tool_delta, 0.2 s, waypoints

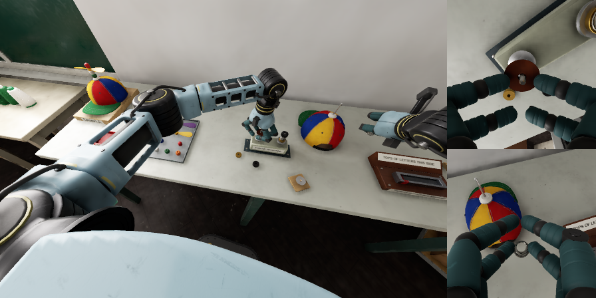R 473 336 328, 36 64 67, 88 0 -47, 1, tips 19 -10 129, 19 7 128, -19 15 131, -19 -16 131. L 134 456 388, 1 100 0, 70 -1 -71, 21, tips 19 19 109, 19 -19 109, -19 -12 106, -19 12 106. Base. Head 17 54. Camera 545, 0 81 58, 100 0 0

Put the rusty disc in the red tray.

R500500500500500500501t500500500i500500500m500492497r500509497 L498493465500500499485t500495497i500507496m500500500r500500500 B500500500 E500499
